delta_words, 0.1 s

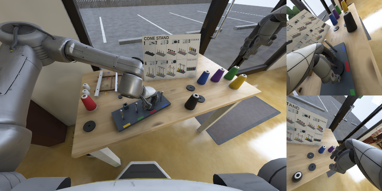R 373 155 343, 0 100 0, 49 0 87, 16, tips 16 35 135, 26 67 136, 7 67 135, -11 43 72. L 37 440 326, 1 100 1, -66 1 -75, 52, tips 12 -13 134, 26 -81 136, 7 -82 135, -11 -45 63. Base. Camera 477, 0 74 67, 100 0 0

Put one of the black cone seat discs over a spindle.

R right 0 close 1t500500500i500500500m500500499r500500500 L down 1 tipaway 0 close 15t498494500i500503499m500501499r500500500
